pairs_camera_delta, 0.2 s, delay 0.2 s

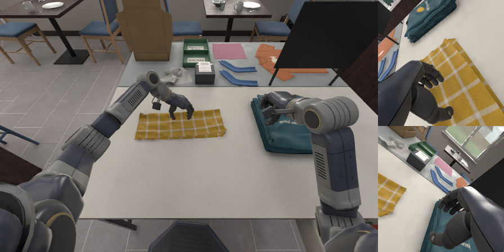R 275 -42 563, 0 41 91, 0 -91 41, 51, tips 15 14 124, 21 80 125, 4 80 125, -13 81 122, -28 83 109. L -37 -43 758, 1 61 79, -100 9 -5, 55, tips 15 -12 124, 21 -82 125, 4 -82 125, -13 -82 122, -28 -85 109. Base. Head 5 52. Camera 1430, 0 -61 -79

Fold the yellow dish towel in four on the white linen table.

R: rotation rx=+0.1 ry=+0.0 rz=+0.0 grip=+1 thumb thumb_x=+0 thumb_y=+0 thumb_z=+0 index index_x=+0 index_y=+0 index_z=+0 middle middle_x=+0 middle_y=+0 middle_z=+0 ring ring_x=+0 ring_y=-1 ring_z=+0 little little_x=+0 little_y=+0 little_z=+0 | L: position x=+0 y=+6 z=+9 grip=-1 thumb thumb_x=+0 thumb_y=+0 thumb_z=+0 index index_x=+0 index_y=+1 index_z=+0 middle middle_x=+0 middle_y=+1 middle_z=+0 ring ring_x=+0 ring_y=+1 ring_z=+0 little little_x=+0 little_y=+0 little_z=+0 | base forward=+0 left=+0 turn_left=+0.0
